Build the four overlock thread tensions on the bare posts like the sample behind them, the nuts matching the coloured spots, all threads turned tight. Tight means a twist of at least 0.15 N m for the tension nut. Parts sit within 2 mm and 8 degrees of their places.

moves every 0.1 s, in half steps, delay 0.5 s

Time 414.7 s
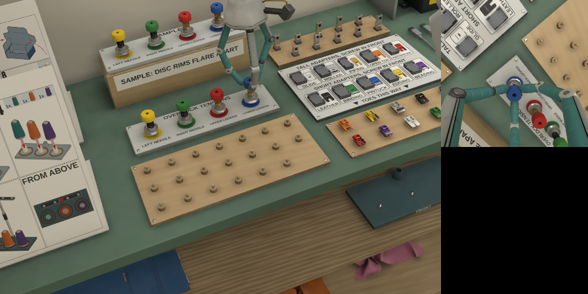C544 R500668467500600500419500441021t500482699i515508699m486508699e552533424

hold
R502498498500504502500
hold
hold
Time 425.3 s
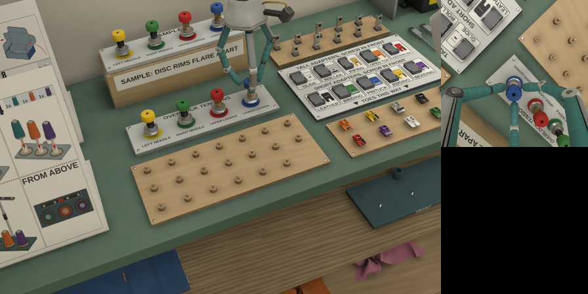C544 R500668467500600500429499430032t500477700i519511699m480511700e554534425

R501498496500354500500
R502498498502352500500e529548522
R502498498500352500500
R502496498500352500500
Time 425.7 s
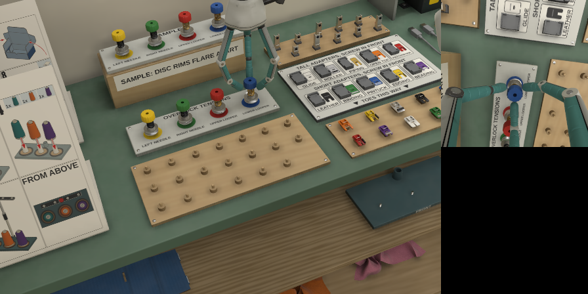C544 R500668468500600500509500400032t500477700i519511699m480511699e562540429

R500498498500352500500
R500496498500352500500
R500498498500352500500
R502496498500354500500
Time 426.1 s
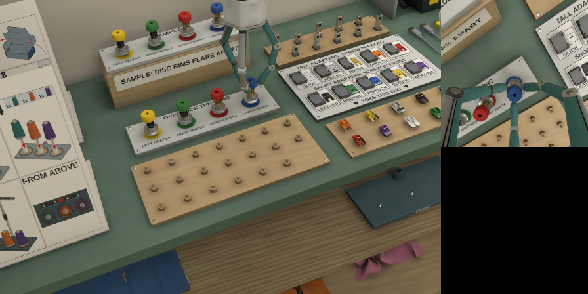C544 R500668467500600500582500442032t500477700i519511699m480511699e568545432

R502498498500354500500
R500496498500352500500e513540512
R501498496500352500500
R500498498500378500500
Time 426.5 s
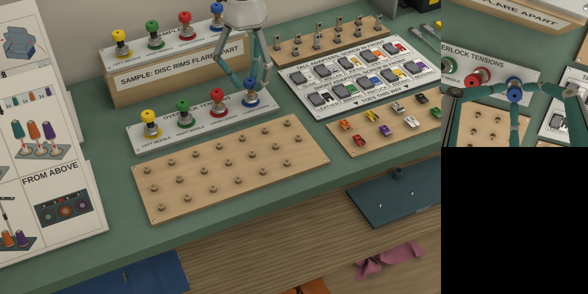C544 R500668467500600500597500526032t500477700i519511699m480511699e572551434

R502498498500424500500
hold
hold
hold
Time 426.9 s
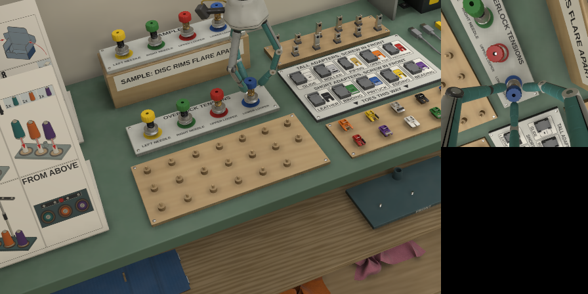C544 R500668468500600500543500590032t500477700i519511699m480511699e575556436

hold
R501496496500504500500t500503500i498499500m502499500
R501496496500516500500t500505500i496497500m504498500
R501496496500554500500t500505500
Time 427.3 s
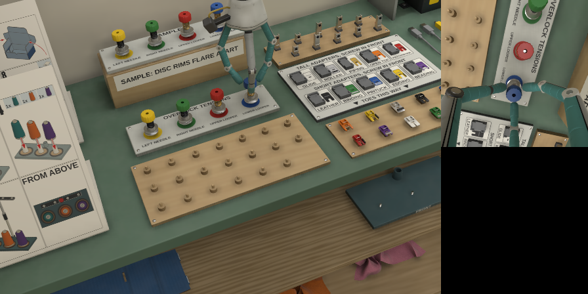C544 R500668468500600500489500599032t500477700i519511699m480511699e577559436

R500498498500596500500t500501500i496497500m504498500
R500498498500626500500t500502500i499500500m501499500e480490499
R502498498500638500500t500506498i493497498m506496498
R502498498500642500500t500511497i488495496m511492496
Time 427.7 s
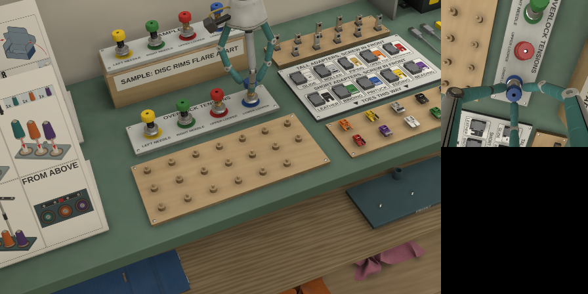C544 R500668468500600500490500599029t500479700i518511699m481510699e577559436

R502498498500642500500t500509497i490495496m510493496
R500498498500642500500m509493496
R500498498502642500500i490495496e476484495
R500496498502644500500m510492496
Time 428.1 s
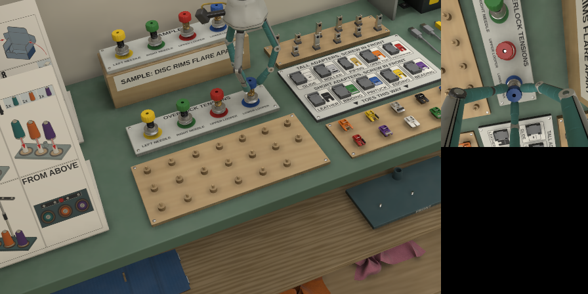C544 R500668467500600500543500590025t500481700i516508700m484510700e576556436

R502496498500644500500
R500496498500644500500t500508497i490494496m511491496
R501496496500642500500t500509497i489494496
R501498496500642500500
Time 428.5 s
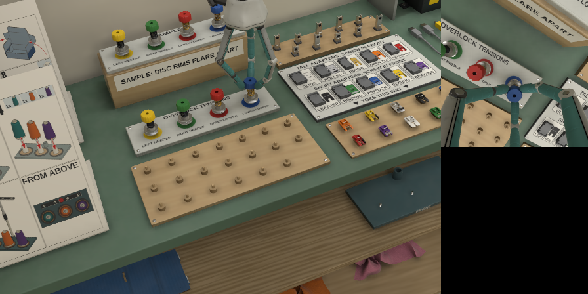C544 R500668468500600499596500528022t500483699i515508699m485510699e573552435

R501498496500642500500i488494496
R500496498500642500500
R500496498502644500500i487494496m511491496e463482489
R500498498502644500500t500510497m512490495
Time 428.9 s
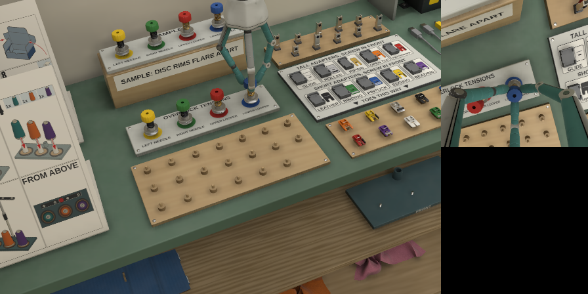C544 R500668468500600500584500446022t500483699i515509699m485510699e569547433

R500498498500642500500
R500498498500642500500t500511497i485493495m512490495
R500498498500642500500
R500498498502642500500
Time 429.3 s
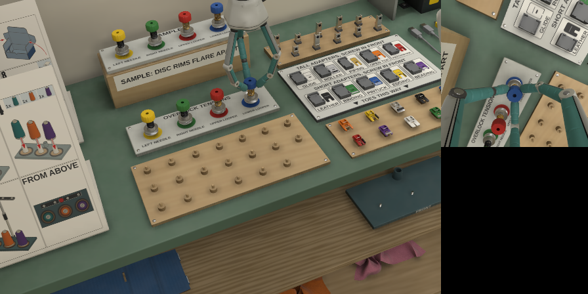C544 R500668468500600499517499401022t500483699i515509699m485509699e563541430

R500498498502642500500
R500498498502642500500
R500498498500636502500
R500498498500596502500
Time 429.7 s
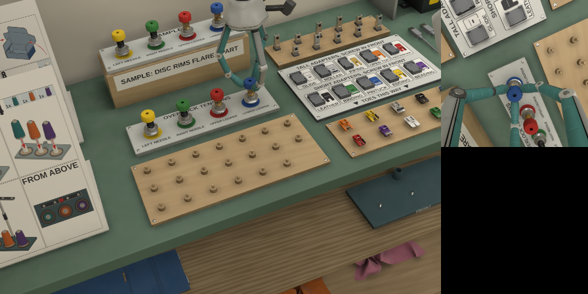C544 R500669467500600500437500422022t500483699i515508699m485509699e557536427

hold
R502498498500518500500
hold
hold
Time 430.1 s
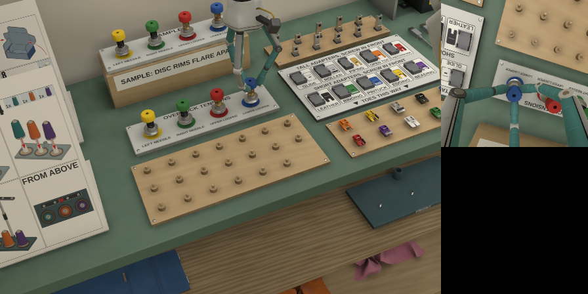C544 R500669467501600500400501495022t500482699i514508699m485508699e547531422

Ri487493496m514491495
R502498500500516500500
R502498500500548500500
R500498498500578500500e472504495
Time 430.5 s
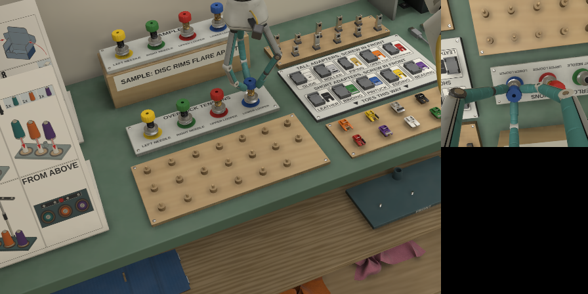C544 R500669467500600500404500527021t500482699i514508699m484508699e543529420

R500498498502594500500
R502498498502582500500e461502487
R502498498502550500500
hold
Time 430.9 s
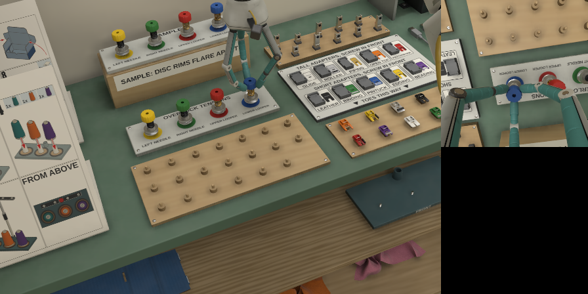C544 R500669467500600500405500532022t500482699i514508699m485508699e542529419

R502498498500506502500
hold
hold
R502498498500496500500t500509497i490494496m510493496
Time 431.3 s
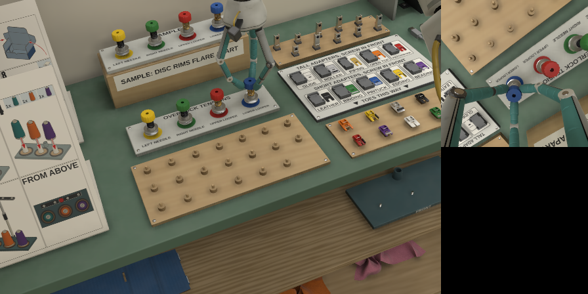C544 R500669467500600500432500573021t500482699i514508699m485508699e537528416

R502498498500484500500t500503499i497498499m504498499
R502498498500444500500t500499500i501500500m499500500
R502496498500402500500t500499500i501501500m499501500
R502498498500370500500t500498500i502501500m499501500
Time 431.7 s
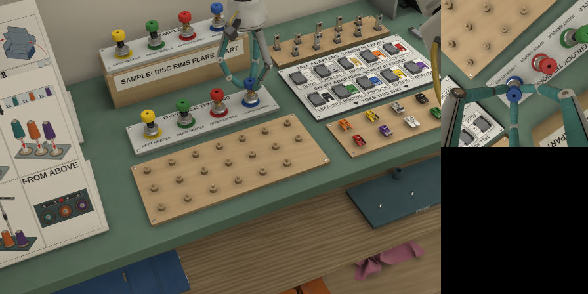C544 R500668467500600500436500577021t500482699i514508699m484508699e536527416

R502496500500358500500t500498500i502501500m499502500
R502496500500354500500t500498500i502501500m498502500
R502496498500352500500i503501500m499501500
R502498498500352500500
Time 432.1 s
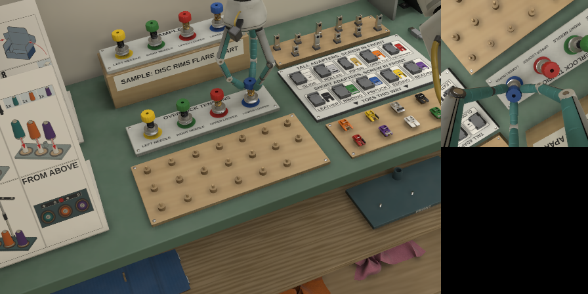C544 R500668467500600500423500563024t500481699i515509699m483508699e537528416

R502496498500354500500
R502498498500354500500
R502498498502354500500
R502498498502352500500m500501500
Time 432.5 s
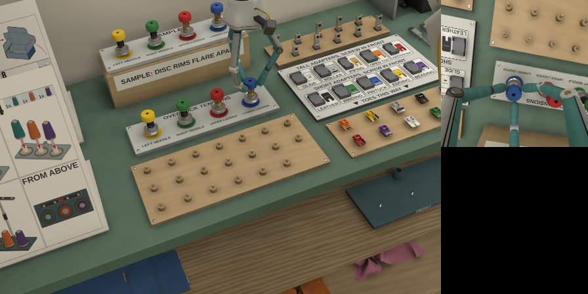C544 R500668468500600500401500486030t500478699i517510699m481511699e546530421

R502498498500352500500
R502496498500354500500e539548527
R502496498500354500500
R502496496500354500500
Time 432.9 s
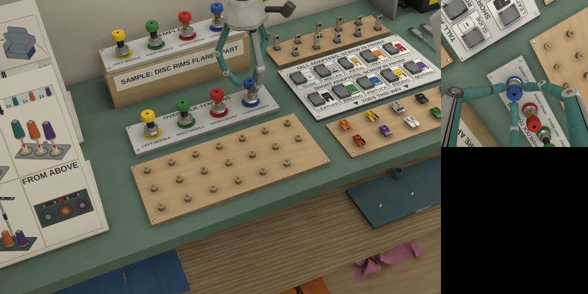C544 R500668468500600499447499415031t500478699i519511699m481511699e555535426

R502496498502352500500
R502496498502352500500
R502498498502352500500
R500498498500354498500
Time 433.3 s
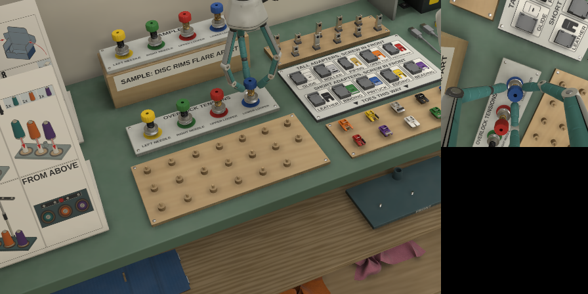C544 R500669468500600500531500405032t500478699i519511699m481512699e563540430

R500498498500354500500e518546516
R500498498500354500500
R502496496500352500500
R502496496500352500500
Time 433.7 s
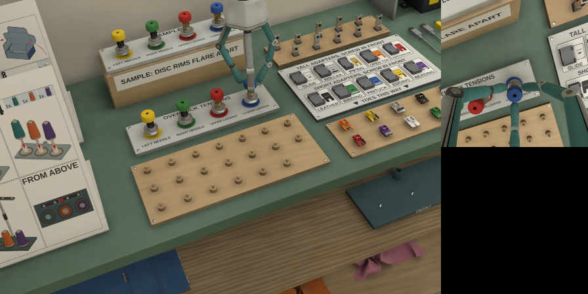C544 R500668468500600500593500463032t500478699i519511699m481512699e569546432

R501496496500352500500
R500498498500352500500
R502498498500360500500e505536511
R502498498500402500500
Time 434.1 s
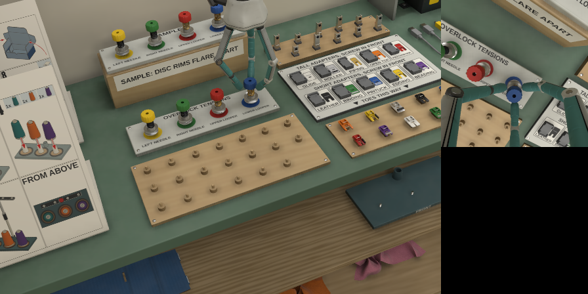C544 R500669468500600500588500547032t500478699i519511699m481512699e573552434

R500498498500448500500
hold
hold
hold
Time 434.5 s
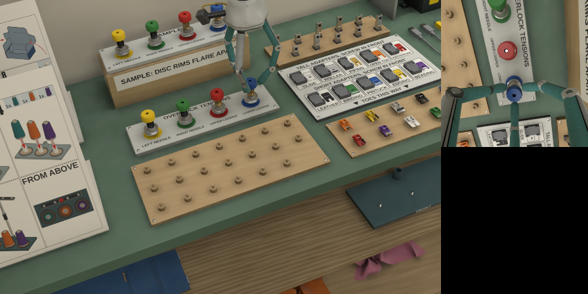C544 R500668468500600500521500598032t500478699i519511699m481512699e576556436

R502496498
R502496498500502500500t500505500i496498500m504497500
R502496498502506500500
R501496496502532500500t500505500i496498500m504497500
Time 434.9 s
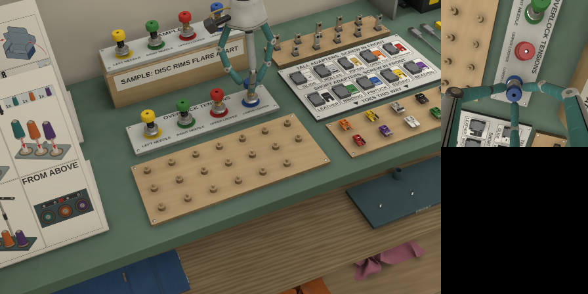C544 R500669468500600500488500599032t500478699i519511699m481512699e577559436

R500496498500576500500t500499500i496498500m504498500
R500498498500614500500t500504499i496498499m504498499e482494500
R500498498500634500500t500509497i491495496m509494496
R502498496500640500500t500510497i491495496m509492496
R502498496500642500500i491496497m509491496
R500496498500644500500
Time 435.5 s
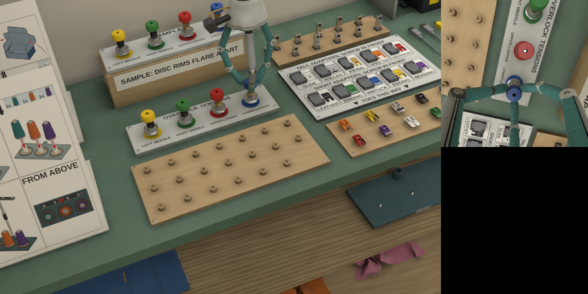C544 R500668468500600500493500600025t500481700i517509700m484510700e577558436

R500496498500644500500i490496497
R500496498500644500500i490495497m509490496e476484497
R500496498502644500500
R500496498502642500500
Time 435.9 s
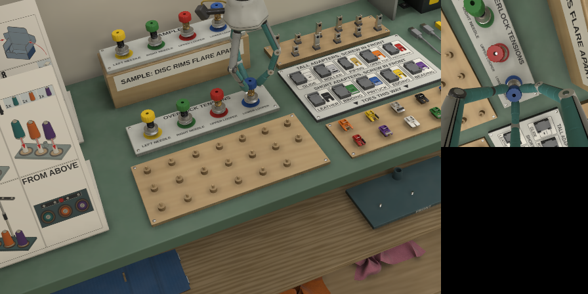C544 R500669468500600500560500580022t500482699i515508699m486510699e575555435

R500498498502642500500
R500498498500642500500t500509497m510490495
R500498498500644502500i489494496m511489495
R500498498500644502500t500510497i488493496
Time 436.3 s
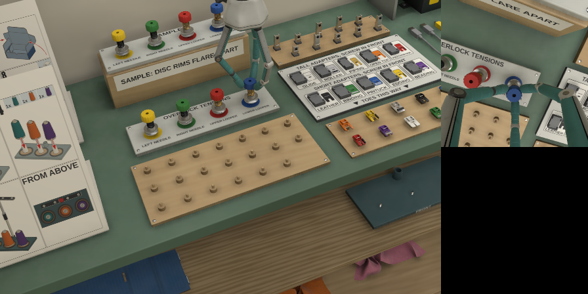C544 R500669468500600499600500508022t500482699i514509699m485510699e571550434

R500496498500644500500i487493495m512488495
R500496498500644500500t500511497i487492495m513487494e461484489
R500498498500644500500
R500498498500642500500
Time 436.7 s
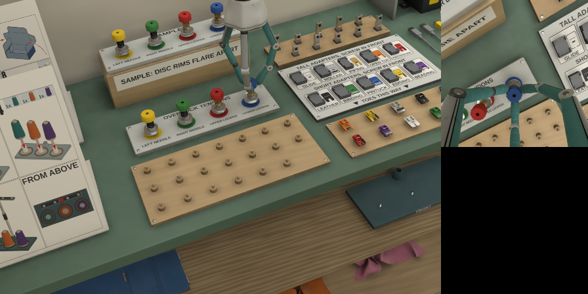C544 R500669467501600500572500431022t500482699i514509699m485510699e567545432

R500496500500642500500i486493495m512488495
R500498500500642500500
R500498500502644500500
R502498498502644500500
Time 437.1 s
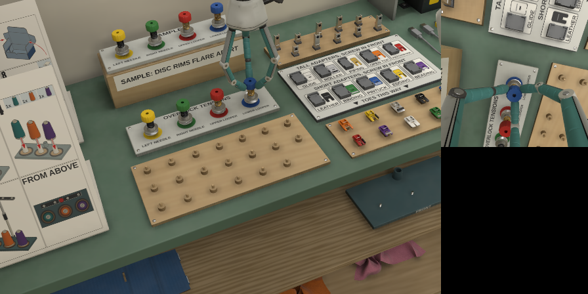C544 R500669467500600499495499400021t500483699i514509699m485509699e561539429

R502498498500642500500
R502498498500616500500e457496487
R502498500500572500500
hold
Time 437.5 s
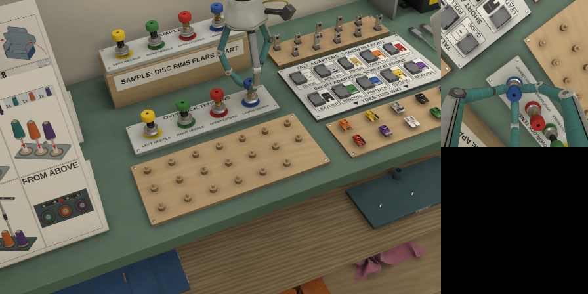C544 R500669467500600499422500437021t500482699i515508699m486509699e553534425

hold
Rm512487494
hold
R502498498500506500500
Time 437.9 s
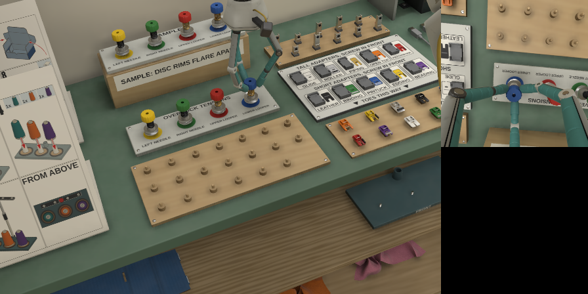C544 R500669467500600500401500513021t500482699i514508699m485509699e544530420

R502498498500532500500
R502498498500564500500
R502498498502586500500
R502498498502590500500
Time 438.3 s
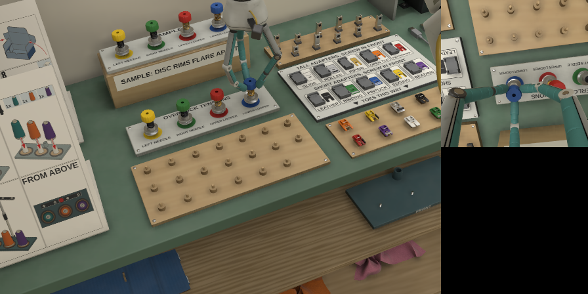C544 R500669467500600500404500527021t500482699i514508699m485509699e543529420

R502498498502566500500
R502498498500536502500
hold
Ri489493496m513489495
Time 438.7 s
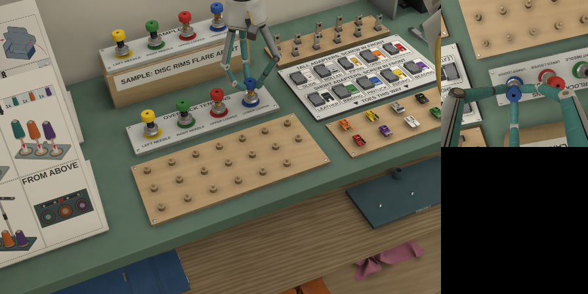C544 R500669467500600500409500542021t500482699i514508699m485508699e541529419

hold
hold
hold
hold
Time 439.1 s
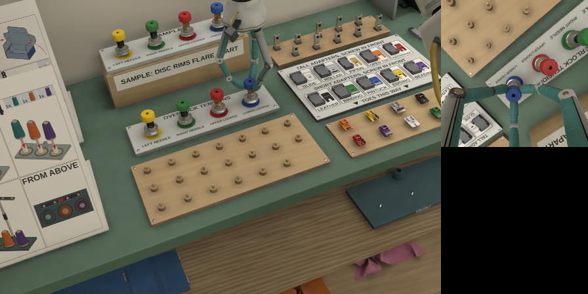C544 R500669468500600500434500575021t500482699i513508699m484508699e535528416

R504498499
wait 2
R504498499500496500500t500506498i494496498m507494497
R504498499500484500500t500499500i499500500m500500501
R504498499500444500500i501500500m499500500
R504498499500402500500t500499500i501500500m499501500
R504498499500370500500t500498500i502500500m498501500e554528539
R504498499500358500500t500497500m498502500
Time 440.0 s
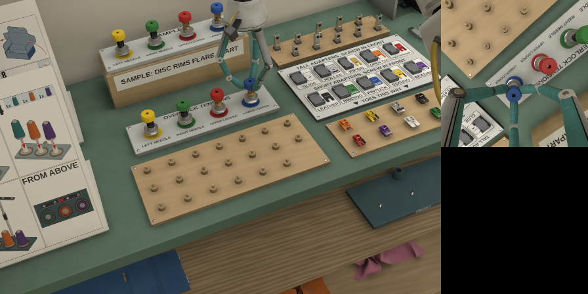C544 R500669468500600500435500576021t500482699i514508699m485508699e536527416

R502496498502354500500t500498500i501500500
R502496498500354500500
R502496498500354500500i501500500
R502496498500354500500i502501500
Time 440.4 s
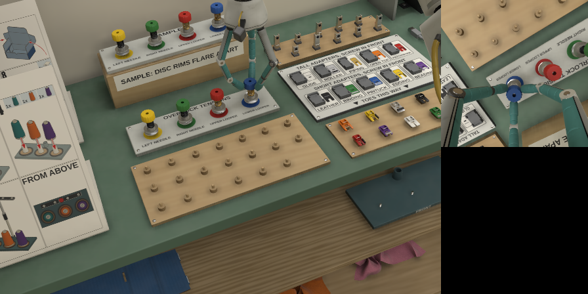C544 R500669468500600500417500556026t500480699i515510699m483509699e539528418

R502498498500354500500
R502496500502354500500e546548532
R502498498502354500500i501500500m500501500
R502498498500354500500
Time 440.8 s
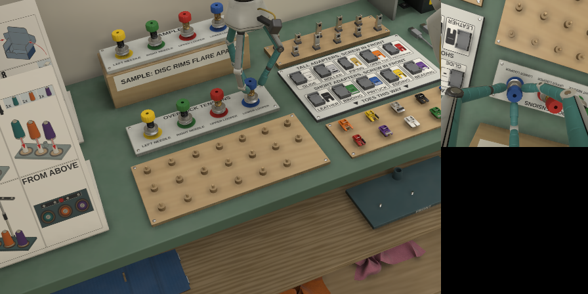C544 R500669467500600500403500474030t500478699i517510699m481510700e549531423

R502496498500354500500
R500496498500352500500
R501498496500352500500
R502498498502352500500
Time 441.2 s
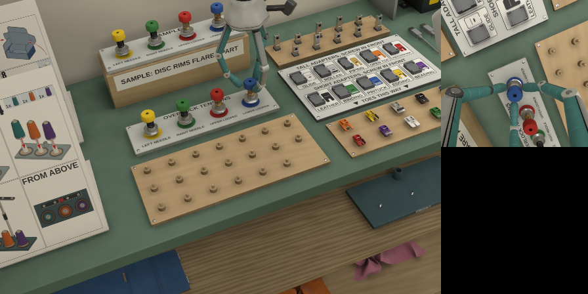C544 R500669468500600500457500410031t500478699i519511700m481510700e558537427

R502496498502354500500
R502496498500354500500
R500496498500354500500
R500498498500352500500e518546516
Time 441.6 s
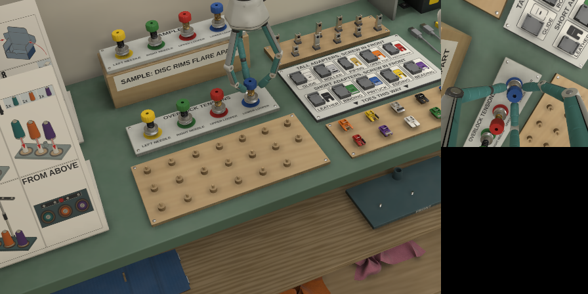C544 R500669468500600499541500409032t500478699i519511700m481511700e565543431

R500498498500352500500
R502498496500352500500
R502496498500354500500
R500496498500354500500
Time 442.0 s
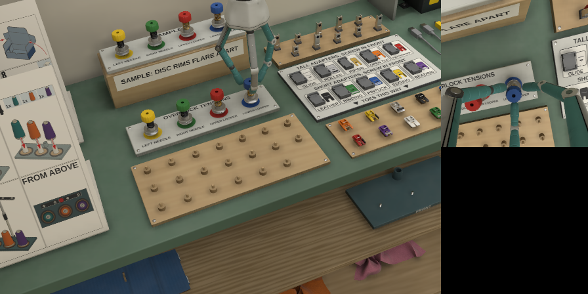C544 R501669468500600500596500473032t500478699i519511700m481511700e570548433

R502498498500354500500
R500498498500360500500e511534507
R501498496500400500500
hold
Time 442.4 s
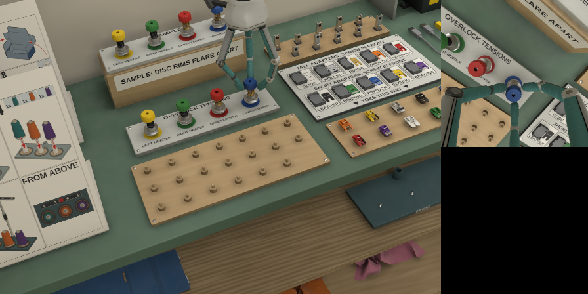C544 R501669468500600500583500556032t500478699i519511700m481511700e574554435

hold
hold
hold
hold
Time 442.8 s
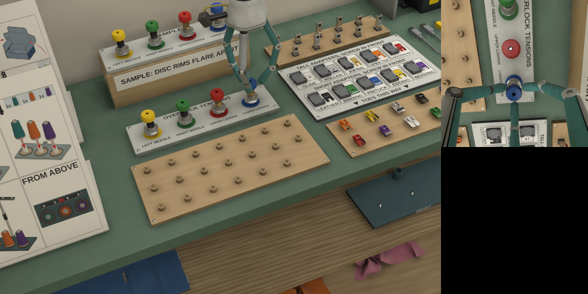C544 R501669468500600500511500599032t500478699i519511700m481511700e577558436

R500496498500504500500t500504500i495498500m504497500
R500496498502514500500
R500496498502552500500t500504500i496497500m504497500
R500496498500594500500t500499500i500499500m505498500
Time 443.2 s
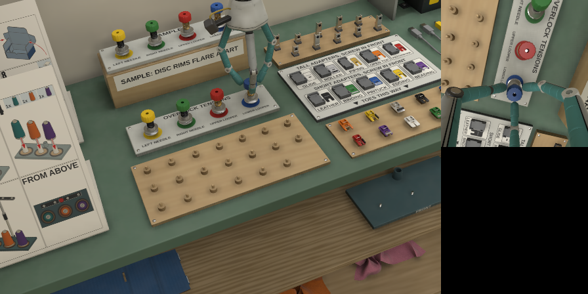C544 R501669468500600500488500599032t500478699i519511700m481511700e577559436

R500498498500624500500t500501500i498499500m501500500
R500498498500636500500t500509497i487495496m510494496e480490499
R501498496500640500500t500517494i479489491m518486491
R500498498502642500500t500519493i477488490m521484490
R502496498502642500500t500515495i481489492m518486492
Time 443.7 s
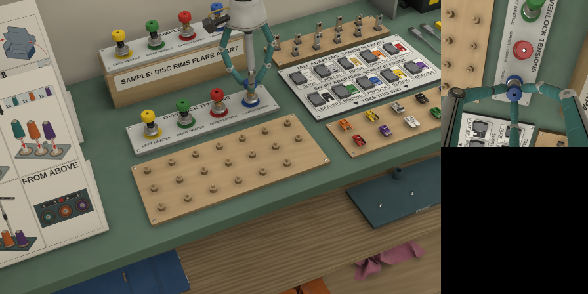C544 R500669468500600500498500600025t500481700i517509700m484509700e577559436

R500496498502642500500
R500496498500642502500m518486492
R500496498500640502500
R500496498500640500500t500516495i481488492m519484491e474484495
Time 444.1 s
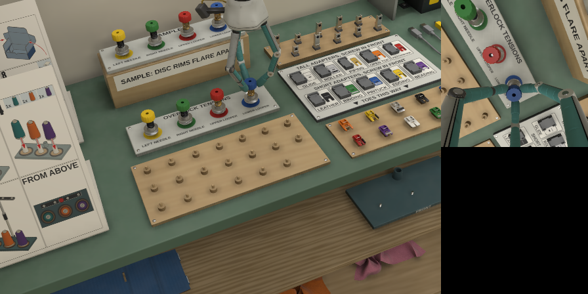C544 R500669468501600500568500574021t500482699i514508699m486510699e575555435

R500496498502640500500t500518494i478487490m522483489
R500496500502642500500t500520493i475485489m525481488
R500496500502642500500t500517494i478487490m522483489
R500496500500642500500t500520493i475485489m524481488
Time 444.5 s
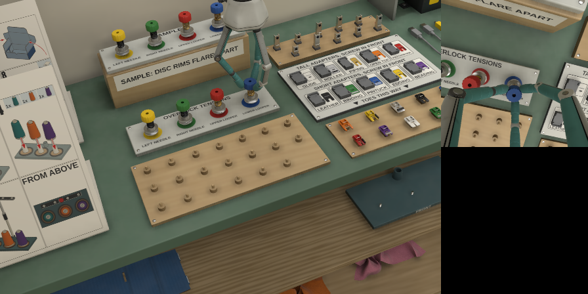C544 R500669467501600500600499499021t500482699i514508699m486509699e571550434

R502496500500642500500i474484488m525480487
R502496500500640500500
R502496500502640500500e461482487
R502496500502640500500i474485488
